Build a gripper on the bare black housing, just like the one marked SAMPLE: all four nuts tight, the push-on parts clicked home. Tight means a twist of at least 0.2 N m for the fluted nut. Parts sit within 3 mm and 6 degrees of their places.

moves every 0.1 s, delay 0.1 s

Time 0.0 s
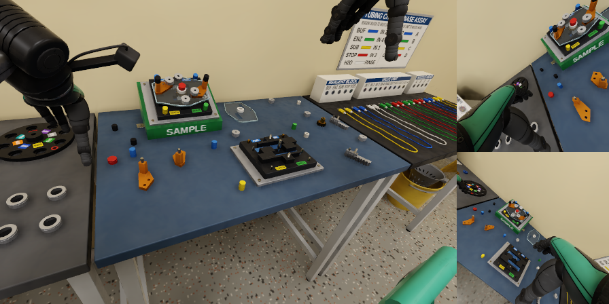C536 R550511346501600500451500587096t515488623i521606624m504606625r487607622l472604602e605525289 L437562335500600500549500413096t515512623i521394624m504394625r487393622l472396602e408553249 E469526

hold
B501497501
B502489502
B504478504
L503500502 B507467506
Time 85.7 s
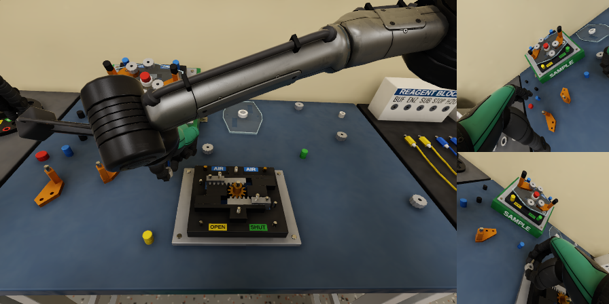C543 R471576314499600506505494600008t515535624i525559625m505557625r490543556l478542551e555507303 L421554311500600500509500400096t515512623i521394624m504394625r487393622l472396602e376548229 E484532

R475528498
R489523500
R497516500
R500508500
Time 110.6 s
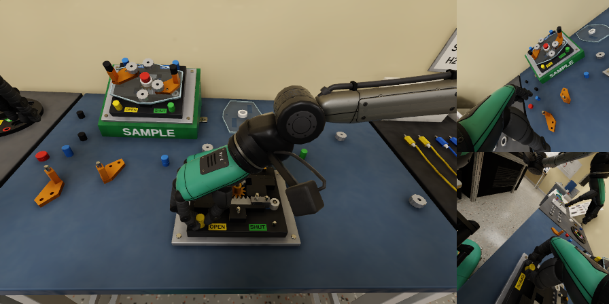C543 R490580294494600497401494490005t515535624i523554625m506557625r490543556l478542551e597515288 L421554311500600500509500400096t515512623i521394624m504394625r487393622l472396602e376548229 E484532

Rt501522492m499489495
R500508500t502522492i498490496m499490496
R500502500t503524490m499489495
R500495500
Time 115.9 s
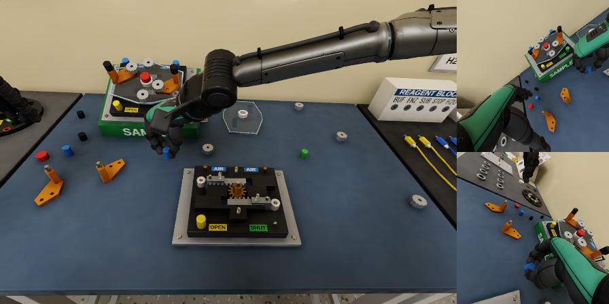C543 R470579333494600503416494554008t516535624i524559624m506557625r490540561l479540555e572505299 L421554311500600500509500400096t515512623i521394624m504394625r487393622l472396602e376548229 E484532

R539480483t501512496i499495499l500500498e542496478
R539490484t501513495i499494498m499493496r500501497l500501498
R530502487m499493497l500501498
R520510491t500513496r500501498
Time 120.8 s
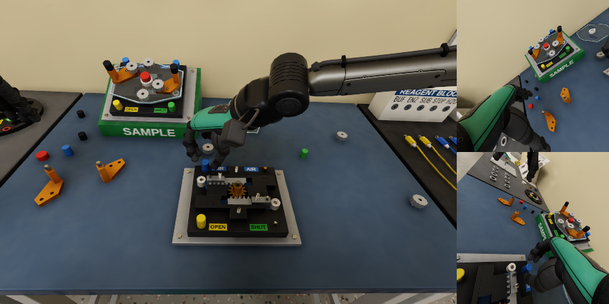C543 R491577325493600502415493552028t515526625i523568626m506571626r490540562l478539557e595510288 L421554311500600500509500400096t515512623i521394624m504394625r487393622l472396602e376548229 E484532

R550487516r500500502l500500502
R555494518r500500502
R557500519
R556503519
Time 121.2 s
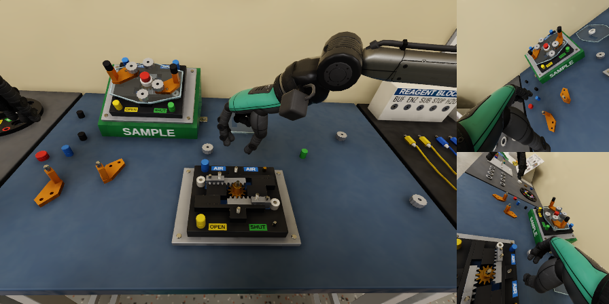C543 R509571331492600502415492553028t515526625i523568626m506569625r490540565l478539559e608517278 L421554311500600500509500400096t515512623i521394624m504394625r487393622l472396602e376548229 E484532

R556507519
R555509519
R554512518
R548515516500500500500
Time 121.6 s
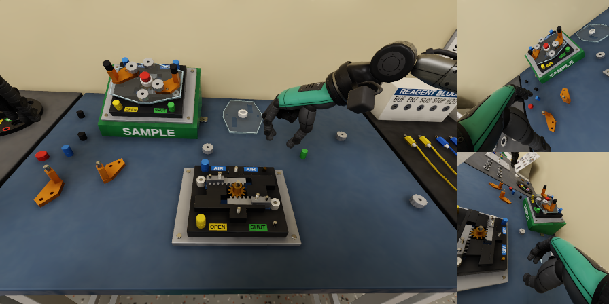C543 R532573339492600502415492553028t515526625i523568626m506569625r490540566l478539560e616527267 L421554311500600500509500400096t515512623i521394624m504394625r487393622l472396602e376548229 E484532

R538520513
R525521509
R512518504
R503512501
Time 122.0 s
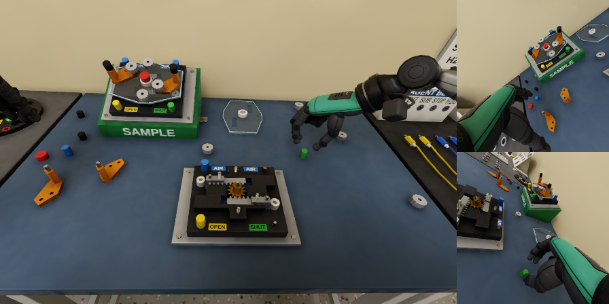C543 R547580344492600502415492552028t515526625i523568626m506569625r490540566l478539560e618531262 L421554311500600500509500400096t515512623i521394624m504394625r487393622l472396602e376548229 E484532

R500506500
hold
hold
hold
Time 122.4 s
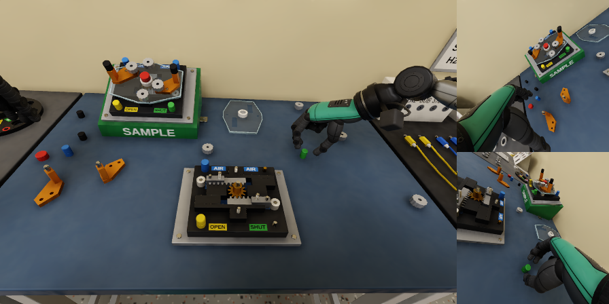C543 R549584344492600502415492553028t515526625i523568626m506569625r490540566l478539560e618531262 L421554311500600500509500400096t515512623i521394624m504394625r487393622l472396602e376548229 E484532

R498504500500499499500t500506500i500494500m500495500
R497509500500498499500
R498510500t500506500i500493500m500495500
R499507500t500506500i500493500m500495500
Rt500505500i500494500m500495500
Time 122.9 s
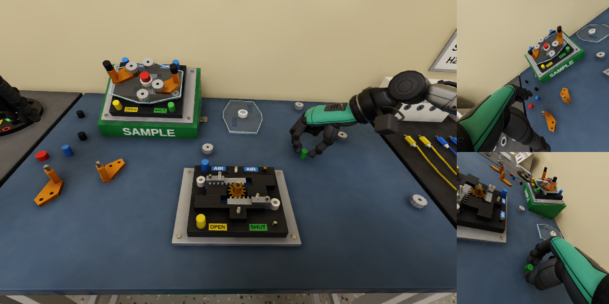C543 R548586345493600502414493551017t515531625i524563626m506564625r490540566l478539560e618531263 L421554311500600500509500400096t515512623i521394624m504394625r487393622l472396602e376548229 E484532

R500501500t500505500i500495500m500495500
Rt500502500m500495500
Rt500506498i499496499m500498499l501500499
Rt501512495i499494497m500496497r500500497l501501497
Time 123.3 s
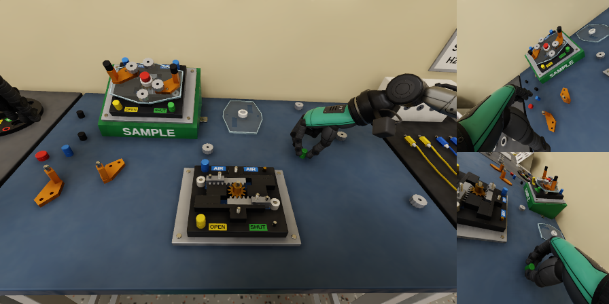C543 R548587345493600502414493551008t515535625i524557626m506559626r490540566l478539560e618531263 L421554311500600500509500400096t515512623i521394624m504394625r487393622l472396602e376548229 E484532

Rt501512496
R500498500t501512496m500495498r500500497l501500497
R500492499t501513496i499494498m500494497r500500497l501500498
R498484496500499500500m500493497l501500498
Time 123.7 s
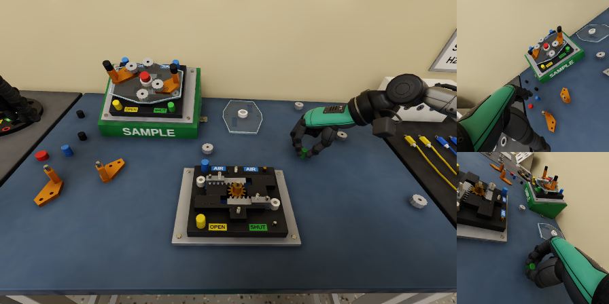C543 R548587345493600502414493551006t515537624i524556625m506560625r490540563l479539557e618531263 L421554311500600500509500400096t515512623i521394624m504394625r487393622l472396602e376548229 E484532

R493475486500495500500t501513495r500500497l500500498
R486470474500490500500i498494498l500500498
R481471463500485500500r500501497l500500498
R477476456500482500500
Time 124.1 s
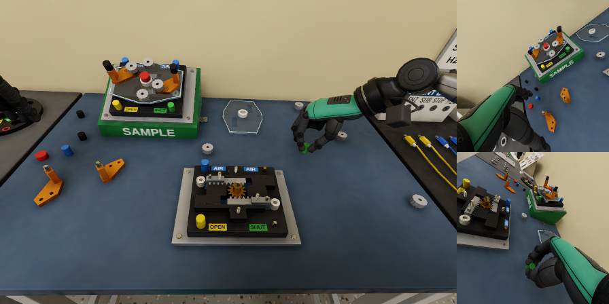C543 R545578339493600502411493545005t515537624i524555625m506560625r490540560l479539554e619531261 L421554311500600500509500400096t515512623i521394624m504394625r487393622l472396602e376548229 E484532

R475481452499481500500t502513496r500501498l500501498
R474484451499480501500
R474488450499480501500
R473491450499480501500r500501499l500501499
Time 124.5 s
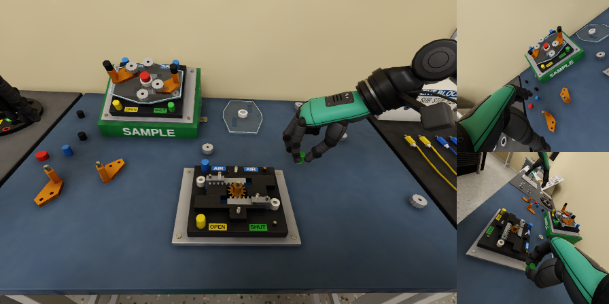C543 R535570321493600500402493521005t515537624i524556625m506560625r490541557l479540552e620532258 L421554311500600500509500400096t515512623i521394624m504394625r487393622l472396602e376548229 E484532

R473496451499480500500
R475501454499481501500
R481509463499485501500r499502499l500501500
R487515475499490501500
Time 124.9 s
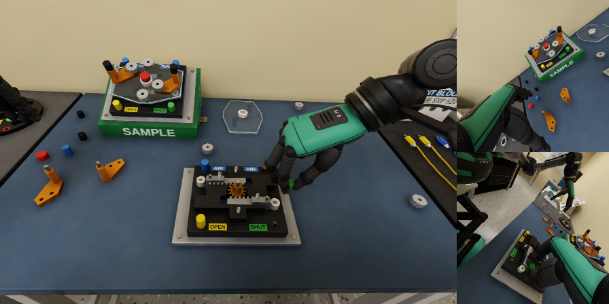C543 R524568301493600498400493494005t515537624i524556625m506560625r490542556l478541551e620531259 L421554311500600500509500400096t515512623i521394624m504394625r487393622l472396602e376548229 E484532

R493517487499495500500
R498514495
R500508499
hold
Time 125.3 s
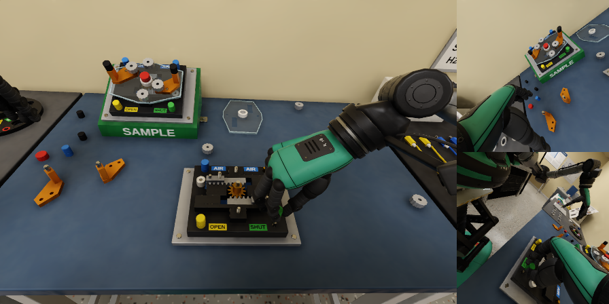C543 R521574294493600496401492485005t515537624i524556625m506560625r490543556l478542551e619531259 L421554311500600500509500400096t515512623i521394624m504394625r487393622l472396602e376548229 E484532

hold
hold
R500501500
R501502500501499500500
R501503499
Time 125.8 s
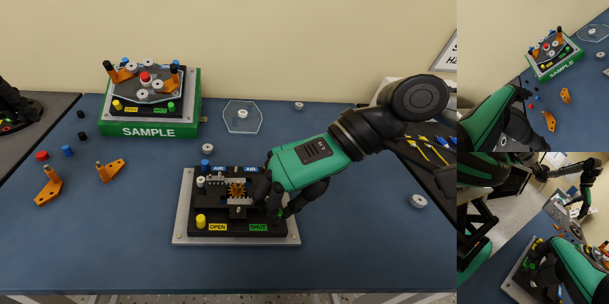C543 R521575294492600496402492485005t515537624i524556625m506560625r490543556l478542551e620532259 L421554311500600500509500400096t515512623i521394624m504394625r487393622l472396602e376548229 E484532

R500504499
R500507500
R500509500
R500507500
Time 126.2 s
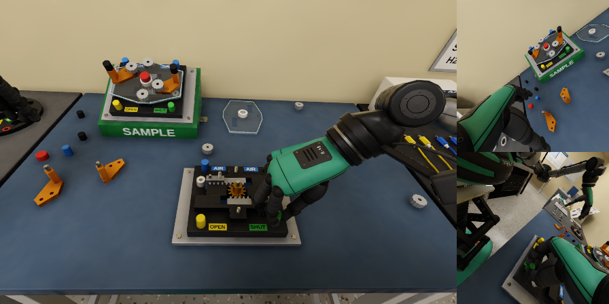C543 R521577294493600497402492484005t515537624i524556625m506560625r490543556l478542551e620532259 L421554311500600500509500400096t515512623i521394624m504394625r487393622l472396602e376548229 E484532

hold
hold
hold
R500502500t502520492i498491496m499490495
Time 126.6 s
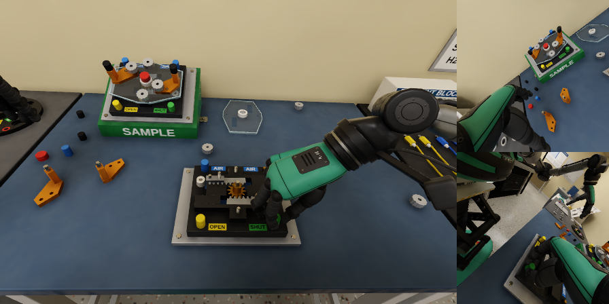C543 R521579294493600497402492484005t515537624i524556625m506560625r490543556l478542551e620532259 L421554311500600500509500400096t515512623i521394624m504394625r487393622l472396602e376548229 E484532

R500504500t503522491i498490496m499489495
R500506500i498490496m499488495
R499506500t503523490i498489496m500488494
R499508500t502524490
